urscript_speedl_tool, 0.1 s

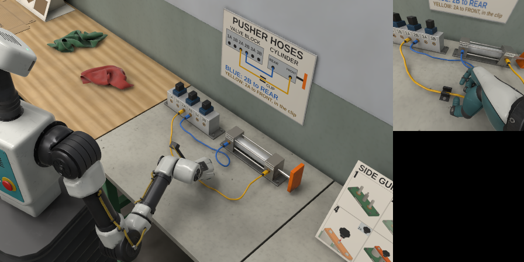R -7 1328 1199, -28 88 38, 81 0 59, 21, tips 17 22 107, 17 72 108, 6 44 74, -10 40 66, -22 39 60. Base. Camera 1361, 0 68 73, 100 0 0

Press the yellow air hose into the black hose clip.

speedl(in_tool([0.017, -0.048, -0.128, 0.01, 0.69, 0.01]), a=5)
rq_move(198)
set_thumb([0.000, 0.000, 0.000])
set_index([0.000, 0.000, 0.000])
set_middle([0.000, 0.000, 0.000])
set_ring([0.000, 0.000, 0.000])
set_little([0.000, 0.000, 0.000])
set_base([0.000, 0.000, 0.00])
